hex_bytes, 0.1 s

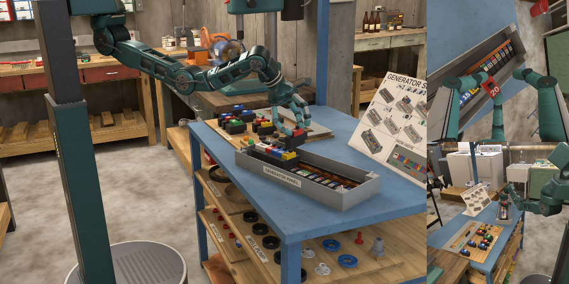R 237 406 1225, 34 81 -48, -48 -29 -83, 51, tips 0 -30 152, 34 20 153, -27 16 154. Base. Camera 576, -2 34 94, 100 6 0

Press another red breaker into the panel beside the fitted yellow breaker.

7927C48BC8117F17FBC1A800800800800800800800800800800800800
